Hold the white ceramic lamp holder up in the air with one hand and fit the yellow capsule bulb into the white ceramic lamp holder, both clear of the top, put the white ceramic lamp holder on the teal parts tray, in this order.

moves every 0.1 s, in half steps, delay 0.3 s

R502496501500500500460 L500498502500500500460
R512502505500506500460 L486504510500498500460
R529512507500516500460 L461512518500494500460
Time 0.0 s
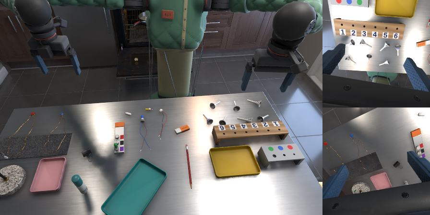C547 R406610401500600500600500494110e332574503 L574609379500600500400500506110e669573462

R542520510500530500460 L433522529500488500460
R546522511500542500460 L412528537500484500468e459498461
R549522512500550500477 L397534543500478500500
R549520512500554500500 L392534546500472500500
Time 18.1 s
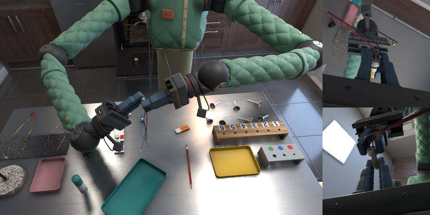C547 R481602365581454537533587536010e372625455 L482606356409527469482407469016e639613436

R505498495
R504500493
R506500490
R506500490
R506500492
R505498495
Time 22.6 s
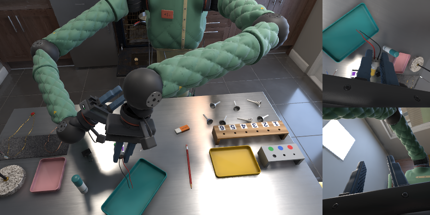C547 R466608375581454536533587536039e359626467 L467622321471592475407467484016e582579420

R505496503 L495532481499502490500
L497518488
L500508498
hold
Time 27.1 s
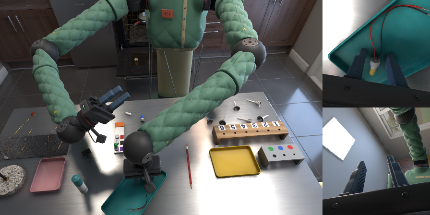C547 R466608375581454536533587536039e359626467 L480673331500600500401500487036e571600419

L503436503
L503424503e476470502
L503420503
L500422502
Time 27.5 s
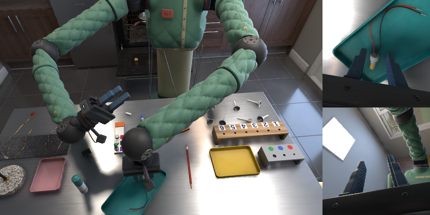C547 R466608375581454536533587536039e359626467 L480667330500600500401500487036e572598419

L502432501
L502442501
L502452501
L503464503
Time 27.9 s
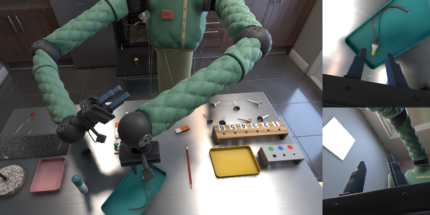C547 R466608375581454536533587536039e359627467 L480651331500600500401500487036e572589419

hold
L503494503
hold
hold
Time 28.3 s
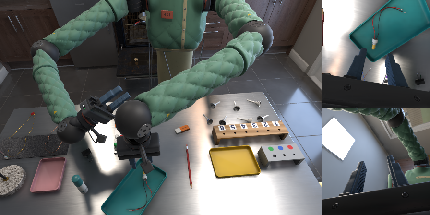C547 R466608375581454536533587536039e359627467 L480643330500600500401500487036e572585419

hold
hold
hold
hold
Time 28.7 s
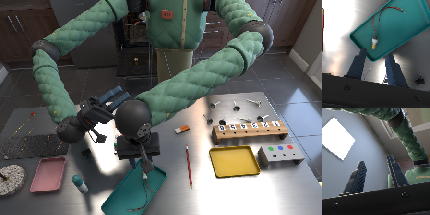C547 R466608375581454536533587536039e359627467 L480643330500600500401500487036e572585419

hold
hold
hold
hold
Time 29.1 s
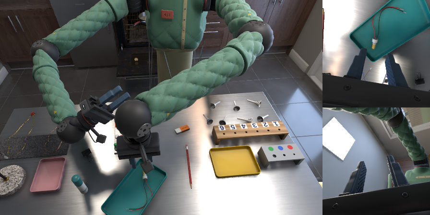C547 R466608375581454536533587536039e359627467 L480643330500600500401500487036e572585419

hold
hold
hold
hold
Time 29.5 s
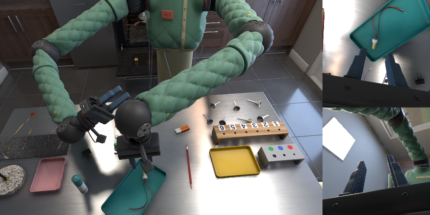C547 R466608375581454536533587536039e359627467 L480643330500600500401500487036e572585419

done
